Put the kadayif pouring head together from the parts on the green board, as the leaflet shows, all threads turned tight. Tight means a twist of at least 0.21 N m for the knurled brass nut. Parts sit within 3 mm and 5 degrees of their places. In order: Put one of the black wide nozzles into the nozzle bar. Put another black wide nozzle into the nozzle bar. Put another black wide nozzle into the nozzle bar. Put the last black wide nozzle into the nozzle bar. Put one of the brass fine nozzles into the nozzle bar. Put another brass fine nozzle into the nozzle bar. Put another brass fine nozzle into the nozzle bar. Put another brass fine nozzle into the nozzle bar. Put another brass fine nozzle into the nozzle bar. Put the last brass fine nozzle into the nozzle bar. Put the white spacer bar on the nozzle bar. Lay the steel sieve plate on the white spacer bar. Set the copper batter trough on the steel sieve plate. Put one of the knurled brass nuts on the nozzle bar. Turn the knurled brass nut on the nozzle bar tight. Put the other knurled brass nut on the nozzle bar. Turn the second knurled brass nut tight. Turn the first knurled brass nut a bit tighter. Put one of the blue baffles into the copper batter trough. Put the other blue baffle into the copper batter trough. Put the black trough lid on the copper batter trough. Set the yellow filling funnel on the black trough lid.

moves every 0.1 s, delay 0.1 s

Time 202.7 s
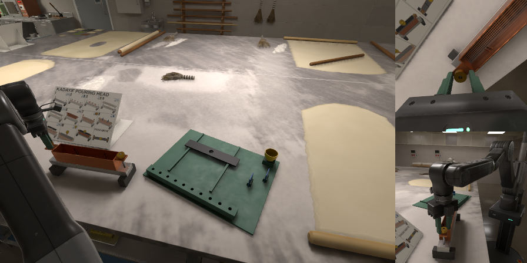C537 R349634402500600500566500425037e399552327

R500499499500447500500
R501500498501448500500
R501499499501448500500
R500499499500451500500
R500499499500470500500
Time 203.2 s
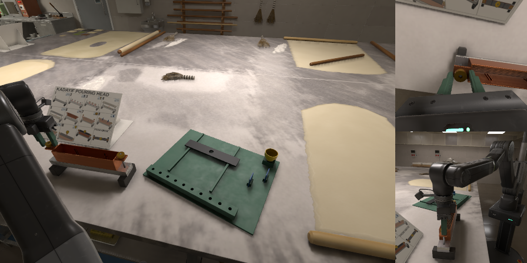C537 R349633402500600500599500513037e399552327

R501499499500489500500
R501499499
hold
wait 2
R501499499500500500464
hold
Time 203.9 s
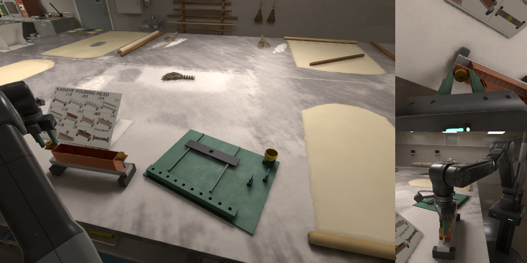C537 R349634402500600500595500530037e399552327

hold
hold
hold
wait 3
R501499500500522500500
R501499500500544500500
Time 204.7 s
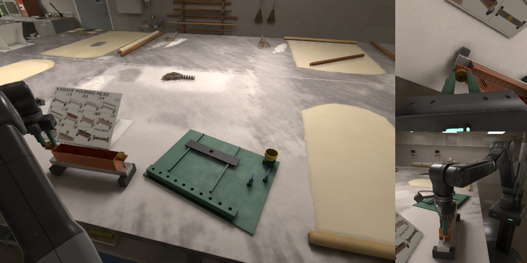C537 R349634402500600500595500531026e399552327

R501499500500552500500
R502499500500553500500
R502499500500553500500
R502499500500553500500
R502499499500553500500
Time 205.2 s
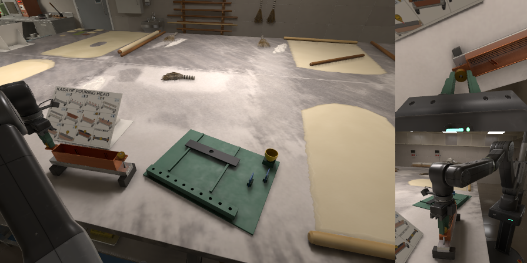C537 R349634402500600500583500444026e399552327

R502499499500553500500
R502499499500553500500
R503499499500553499500
R503499499500553499500
R503499499500553500500
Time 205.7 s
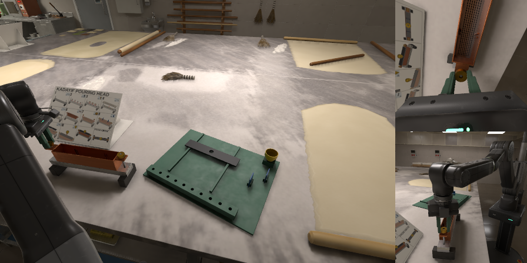C537 R348634402500600500499500400026e399552327

R503499499500553499500
R503499498500553499500
R503499498500553500500
R502499498499553500500
R502499498499553500500
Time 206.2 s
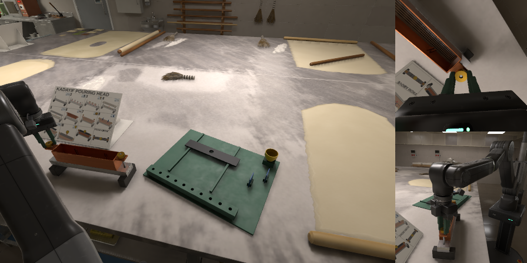C537 R349634402500600501416500445026e399552327

R502499498499553500500
R502499498499553500500
R502499498499553500500
R502499498500553500500
R501499498500553500500
